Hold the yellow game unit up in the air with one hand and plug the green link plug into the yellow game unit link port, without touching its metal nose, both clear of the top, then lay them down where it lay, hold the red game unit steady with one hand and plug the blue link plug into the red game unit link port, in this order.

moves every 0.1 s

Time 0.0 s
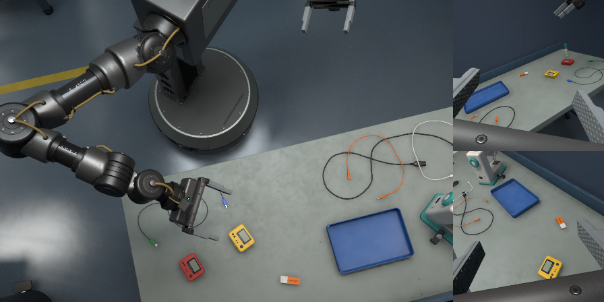C577 R499775270583550474473495404110e385728313 L569776398476507403413544525110e597797521

R500500500500500500460
R497504499500501501460
R491511498501502502460
R482523495503503505500
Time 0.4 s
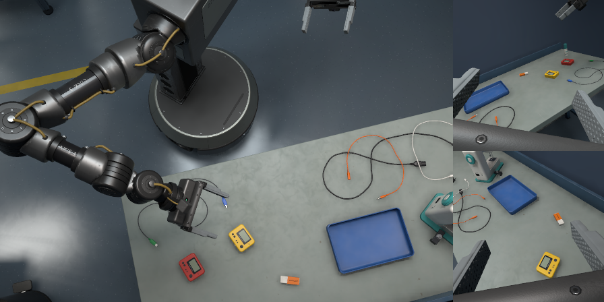C577 R496778269581552473471495404089e384727313 L569776398476507403413544525110e597797521

R474535492504504507460
R468543491505506509500
R465546491505506509500
R464547490506506509500
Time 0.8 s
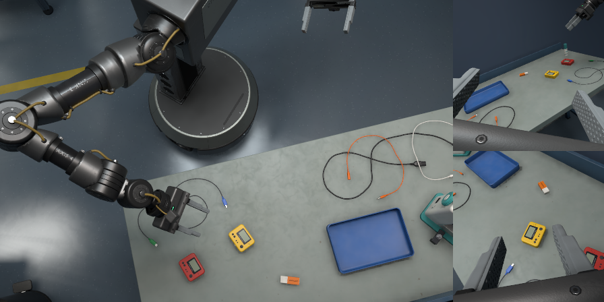C577 R483797266572563471464498407056e383727315 L569776398476507403413544525110e597797521

R464547490506507510500
R465547491505507510500
R465547491505506510500
R464546491506506510500
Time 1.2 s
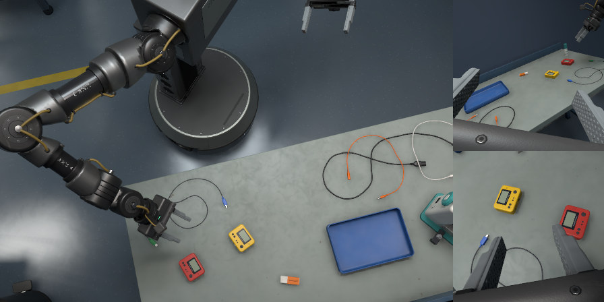C577 R467817262559575471455501410056e384728313 L569776398476507403413544525110e597797521

R464546491506506510500
R464547491505507510500
R464547491505507510500
R464546492505506510500
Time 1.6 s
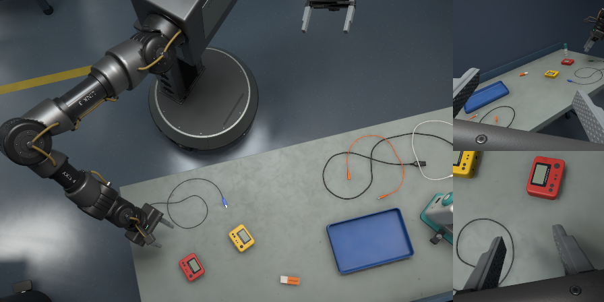C577 R452837258545585473447501415056e387732308 L569776398476507403413544525110e597797521

R466543492505506509500
R472535493504506508500
R480525495503504506500
R489514498502502503500
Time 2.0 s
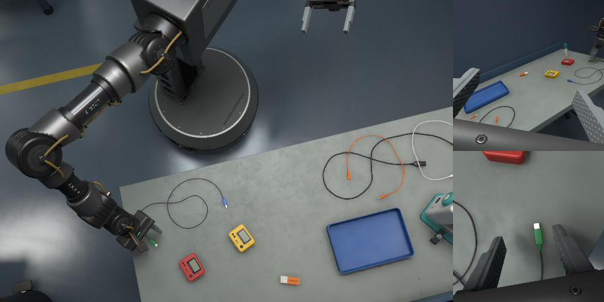C577 R441851255535590475441500419056e391738303 L569776398476507403413544525110e597797521

hold
hold
R500499500
hold
R500501500500500501476
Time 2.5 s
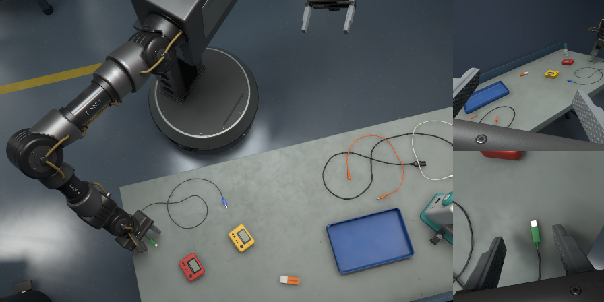C577 R441851256534591475441500419056e391738302 L569776398476507403413544525110e597797521

R499506498500501501500
R499511497500503500500
R499516496499504500500
R499519496
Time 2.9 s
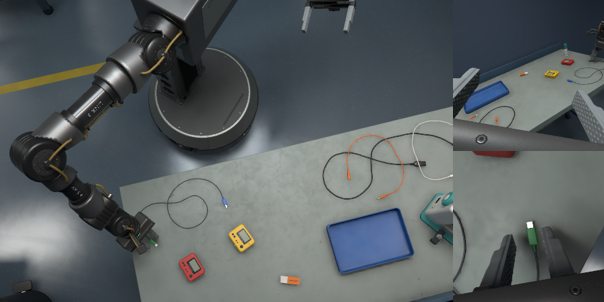C577 R440855254533591474438500421032e393741301 L569776398476507403413544525110e597797521

R499515498500501500500
R499508500
R500503500
hold
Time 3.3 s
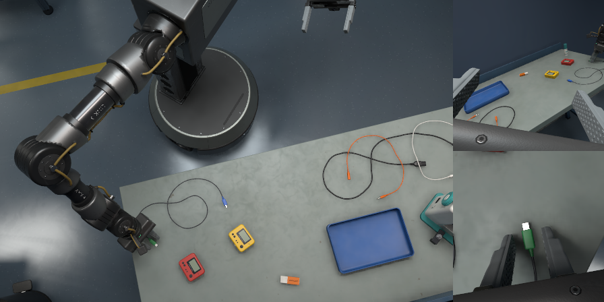C577 R440859254533591473437500422032e394744299 L569776398476507403413544524110e597797521

hold
hold
R500502500
R500502500500500501468
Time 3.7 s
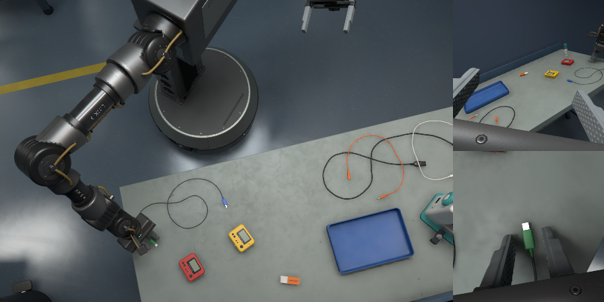C577 R440859254533591473437500422032e394744299 L569776398476507403413544525110e597797521

hold
hold
hold
hold
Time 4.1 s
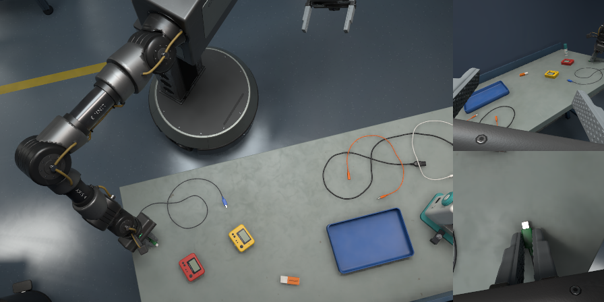C577 R440859254532591474437500422011e394744299 L569776398476507403413544524110e597797521

hold
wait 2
R501497500
R504491502500501500500
R515483507500502500500e494493506
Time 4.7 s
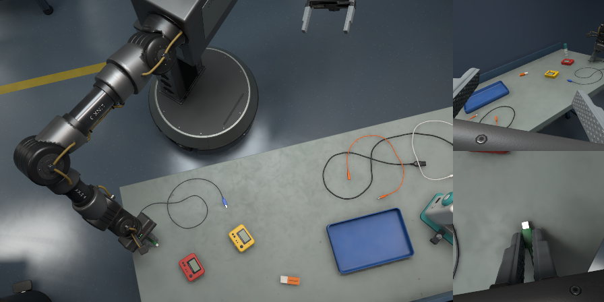C577 R441858254532591473437500422011e393743300 L569776398476507403413544525110e597797521

R527476514500503500500e494494506
R536473519500503500500
R542473521500504500500
R546477523500504500500
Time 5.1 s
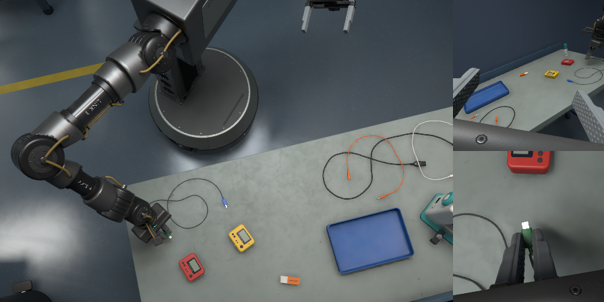C577 R455847261531591471433499426011e392741301 L569776398476507403413544524110e597797521

R546481523501504500500
R547488523501504500500
R548496525500504500500
R551501526500504500500
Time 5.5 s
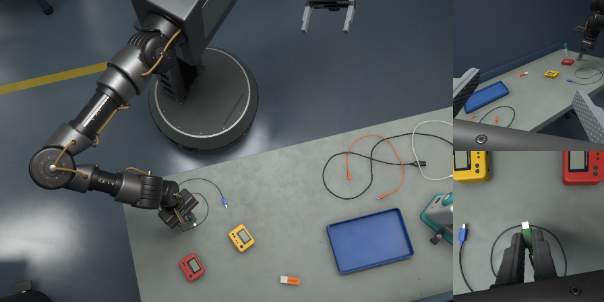C577 R475841271529591470429500430011e400749294 L569776398476507403413544524110e597797521

R551503525500504500500
R551503525500504501500
R549503525500505501500e566547479
R545502523500504500500e565527484
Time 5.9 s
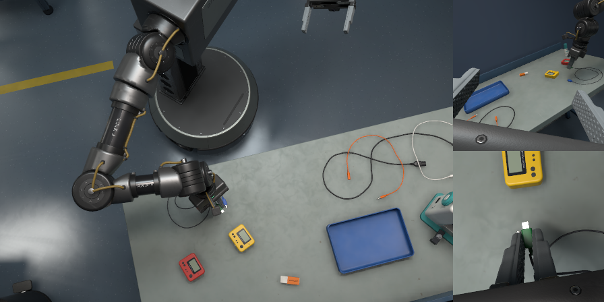C577 R497842282528591468425500434011e422770284 L569776398476507403413544525110e597797521

R540502521500503500500e563505488
R538502520500503501500e564489489
R543502522500504501500e573482492
R548501524500504501500e580480500
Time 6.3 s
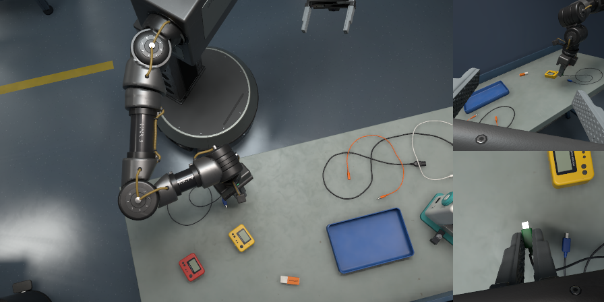C577 R515843291526591467422500438011e450768279 L569776398476507403413544524110e597797521

R550502526500504500500e579480508
R549502526500505500500e576478514
R548503525500505500500e572478521
R546505524500504500500e567476525
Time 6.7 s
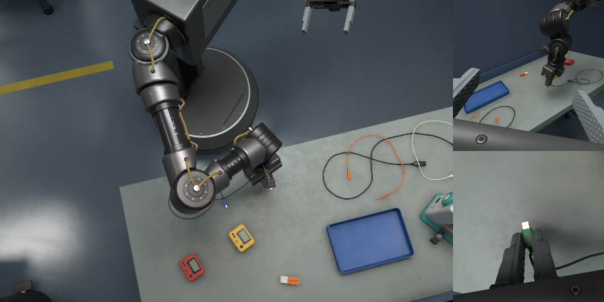C577 R536844301523591465417499444011e483759284 L569776398476507403413544525110e597797521

R541509522500504500500e557482527
R537512520500504500500e549490528
R534515518500504500500e540502526
R533516517500504500500e535510525
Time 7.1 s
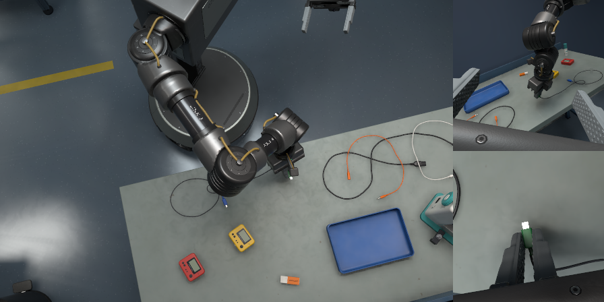C577 R553849309520591463414499449011e505755296 L569776398476507403413544525110e597798521

R532516517500504499500e531513524
R530517516500503499500
R525515513500503500500
R519512510
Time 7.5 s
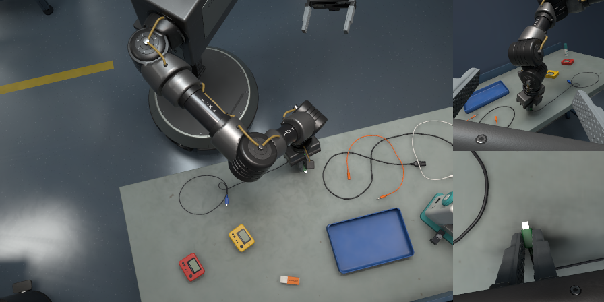C577 R566856316519591462411499454011e517761306 L569776398476507403413544525110e596797521

R510510506
R503506502500500499521
hold
hold
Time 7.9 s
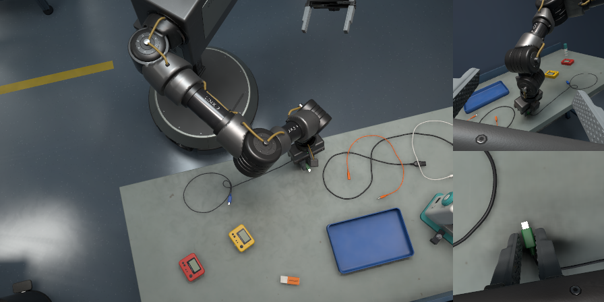C577 R569859317519591462411499454025e520763308 L569776398476507403413544525110e596797521

hold
hold
hold
hold
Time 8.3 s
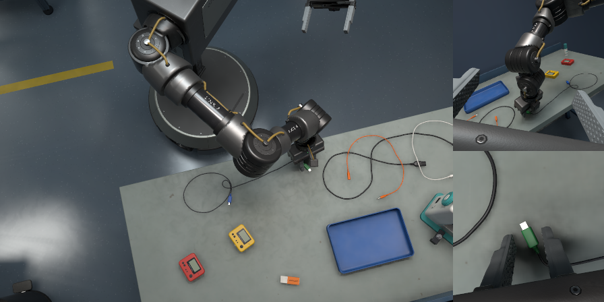C577 R569859317519591462411499454032e520763308 L569776398476507403413544525110e596797521

hold
R499494501 L500504494501498501460
R498486502500500500540 L500510487503495503460
R496478502500498500540 L500519478505492505460
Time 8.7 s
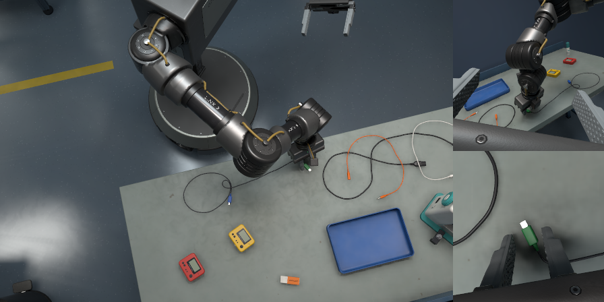C577 R568856318519591462411499454032e519761307 L569778396479508403412541522108e597799518

R492474500500496500540e497468497 L501526469507489506460
R487479492501491500540 L501531464508486507463
R484487483500486501540 L501532463509485508500
R481494477500484501540e462497468 L500532461509485508500
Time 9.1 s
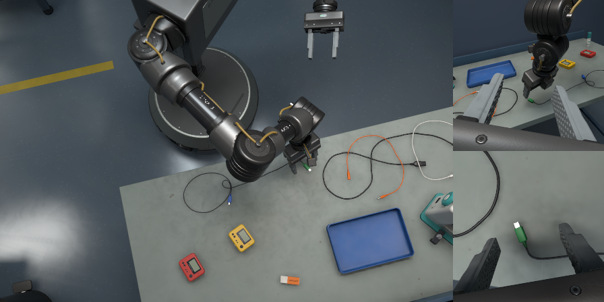C577 R564848315523591465418499443078e513751302 L570790382496518402405530510056e598808500

R481497475500482500526 L500533461509485508500
R480498474501481500500 L500534463510485508500
R480497475500481500500 L501534464510485508500
R480497475500482500500 L501533464509485508500
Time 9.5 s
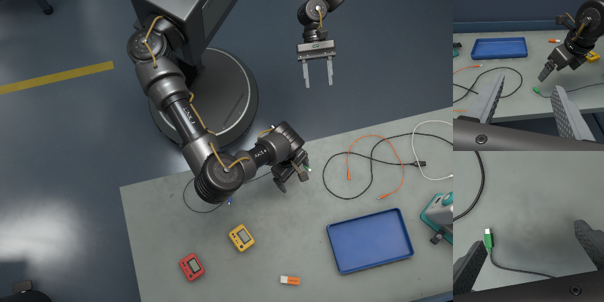C577 R555847304532591472436499423104e493752289 L570804365513532406402519492056e594815478

R480498476500482500500 L500533464509485508500
R480498475500481500500 L500534464509485509500
R480497475500481499500 L500533464509485508500
R480497476501481499500 L500534465509485508500
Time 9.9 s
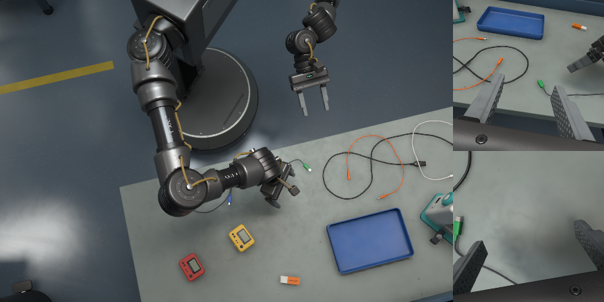C577 R546846294538591482459499409104e472753281 L570819350528546416404509473056e586819458

R480497476500482500500e459498493 L500533465509485508500
R480497475500482500500 L500533465509485508500
R480498476500481500500 L500533465508485508500
R479498476500481500500 L500533465508485509500
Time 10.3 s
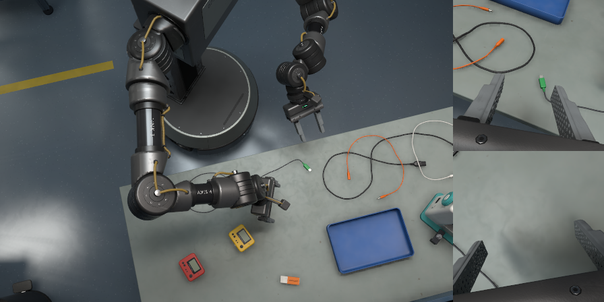C577 R538845283542591493485500401104e454753279 L569833334539560430411503454056e576819440

R479498476500481500500 L499533466509486508500
R479497476500481500500 L498531467508486508500
R479497476500482500500 L499528471507487507500
R478497476500482500500 L500521478505490506500
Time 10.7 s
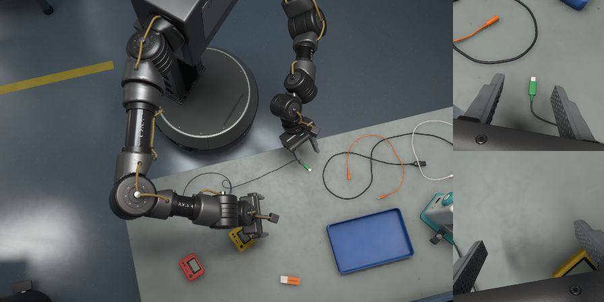C577 R529844273542591505513500401104e444753279 L569846320544572447422500437056e564814423

R479498476500482500500 L500513486503494504500
R479501477500481500500e494505499 L500506494
R480503478499482500500 Le496499499
R480507479499483501500 L501500501500500500500
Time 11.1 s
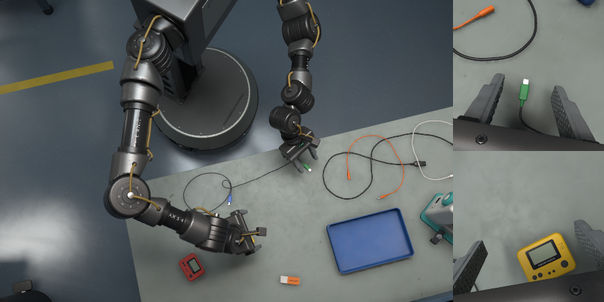C577 R519844263539590516540500408104e441754279 L568849316544575451426500433056e560811418

R483509480500484501500
R487508484500487500500e511505499
R491505490499492500500e505505500
R495502496499496500500e502503500
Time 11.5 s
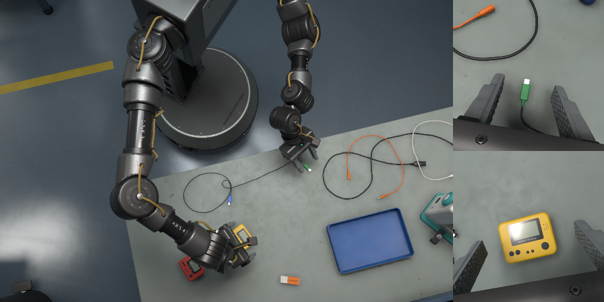C577 R513847256535591523556499417104e445756279 L569850317544576451426500433056e560812418

Re501501501
hold
hold
hold
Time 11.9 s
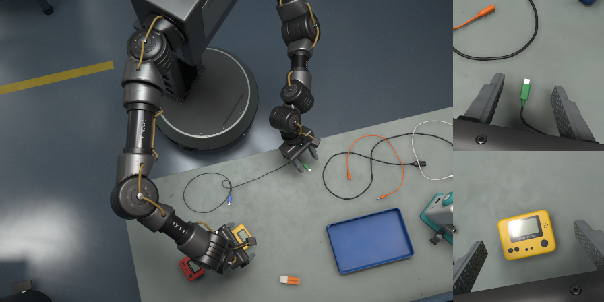C577 R513847256535591523557499418104e445756279 L569850317544575451426500433056e560812418

hold
R500506503501499501500 L500505500500500500476
R500513505 L500512499
R500520504 L501518499500499500500
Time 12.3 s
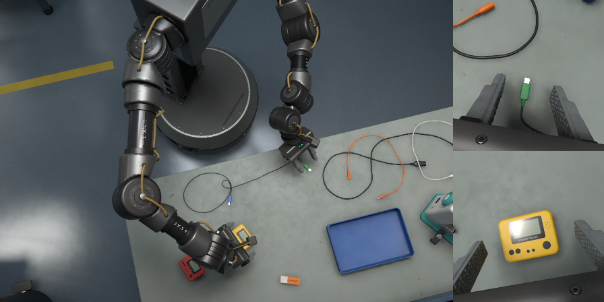C577 R513850257534591525558500419104e447757279 L569852316544575451426500433046e559812418

R500523503500499500500 L501521499
R499519502 L500516500
R500513501 L499509501
R500506501 L500504501
